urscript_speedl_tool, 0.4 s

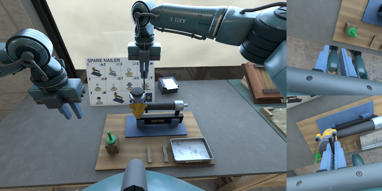R 4 270 420, 0 100 -1, 100 0 -3, 4. L -219 302 243, 1 100 1, 100 -1 6, 24. Base. Head -3 42. Camera 592, 0 67 74, 100 0 0

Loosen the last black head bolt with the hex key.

speedl(in_tool([-0.015, 0.145, -0.054, 0.01, 0.00, 0.10]), a=5) # right
rq_move(254) # right
speedl(in_tool([0.000, 0.000, 0.000, 0.00, 0.00, 0.00]), a=5) # left
rq_move(200) # left
set_base([0.000, 0.000, 0.000])
set_head([0.00, 0.00])
